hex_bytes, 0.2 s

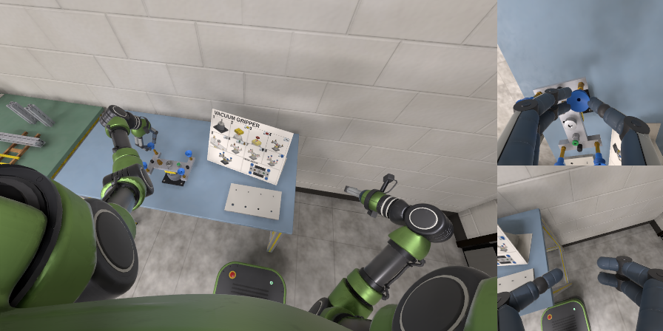R 397 637 276, 23 80 56, 93 -1 -37, 44, tips 0 -31 129, 12 30 131, -12 30 131. L -479 780 597, -3 100 -4, 51 5 86, 23, tips 0 19 144, 12 -20 146, -12 -20 146. Base. Camera 969, 0 85 52, 100 0 0

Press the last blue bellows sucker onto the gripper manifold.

800800800800800800A7480080080080080080080080080080080381681A7F1801F03800800800800800800800800800800800800
